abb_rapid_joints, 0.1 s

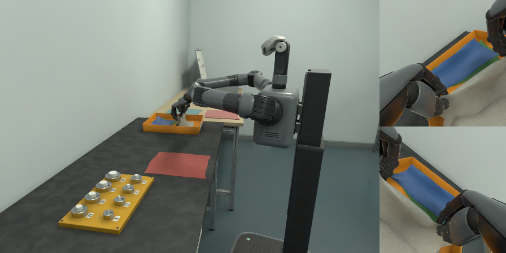R joints 79 81 -82 89 101 -41 6, 685 -349 86, 2 8 -100, 95 31 4, 0, tips 17 44 121, 25 58 124, 6 59 124, -13 55 121. L joints 97 9 -85 67 58 -75 96, 646 -186 87, 5 -7 -100, -98 -17 -4, 0, tips 17 -43 122, 24 -57 124, 6 -56 124, -13 -52 121. Torso joints 567. Base. Camera -72 1352 523, 37 -89 -28, -92 -39 2
T_ROB_R: MoveAbsJ [78.7,81.0,-82.1,88.7,100.8,-41.2,6.3], vmax, fine, tool0;
T_ROB_R: g_MoveTo 0.0;
T_ROB_R: Set_thumb [17.2,43.8,121.4];
T_ROB_R: Set_index [24.5,58.5,124.0];
T_ROB_R: Set_middle [5.6,59.4,123.9];
T_ROB_R: Set_ring [-13.3,55.1,121.1];
T_ROB_L: MoveAbsJ [96.6,9.3,-85.4,67.4,58.5,-75.1,96.3], vmax, fine, tool0;
T_ROB_L: g_MoveTo 0.0;
T_ROB_L: Set_thumb [17.0,-43.5,121.5];
T_ROB_L: Set_index [24.4,-56.6,124.2];
T_ROB_L: Set_middle [5.6,-56.3,124.1];
T_ROB_L: Set_ring [-13.0,-52.1,121.2];
Set_torso [567.3];
Set_base [0.0,0.0,0.0];

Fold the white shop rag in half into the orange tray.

T_ROB_R: MoveAbsJ [78.9,84.5,-81.7,92.7,101.0,-41.8,7.2], vmax, fine, tool0;
T_ROB_R: Set_thumb [19.5,62.6,112.4];
T_ROB_R: Set_index [23.6,45.5,118.9];
T_ROB_R: Set_middle [5.6,53.7,121.6];
T_ROB_R: Set_ring [-13.4,55.1,121.1];
T_ROB_L: MoveAbsJ [98.2,10.8,-85.5,71.5,59.8,-76.9,98.4], vmax, fine, tool0;
T_ROB_L: Set_thumb [20.0,-62.3,112.4];
T_ROB_L: Set_index [23.4,-43.4,118.9];
T_ROB_L: Set_middle [5.6,-50.6,121.5];
T_ROB_L: Set_ring [-13.1,-52.0,121.2];
Set_torso [566.0];
